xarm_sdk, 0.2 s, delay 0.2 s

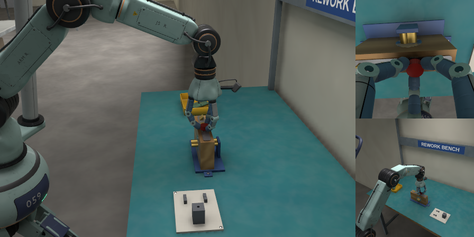R 523 216 123, 0 0 -100, -20 -98 0, 20, tips 0 -17 146, 15 9 146, -17 9 146. Base. Camera 747 -661 577, -30 85 -43, 95 32 -3
arm.set_servo_cartesian([523.2, 216.5, 123.2, 180.0, -0.1, -11.4])
arm.set_gripper_position(119)
arm.move_thumb(0.0, -17.3, 145.7)
arm.move_index(15.4, 9.3, 145.5)
arm.move_middle(-16.6, 8.5, 145.8)
base.move(0.0, 0.0, 0.0)

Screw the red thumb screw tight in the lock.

arm.set_servo_cartesian([523.0, 216.0, 123.6, 180.3, -0.3, -51.0])
arm.set_gripper_position(32)
arm.move_thumb(0.0, -3.7, 139.0)
arm.move_index(-1.6, 1.3, 135.7)
arm.move_middle(1.5, -0.4, 135.8)
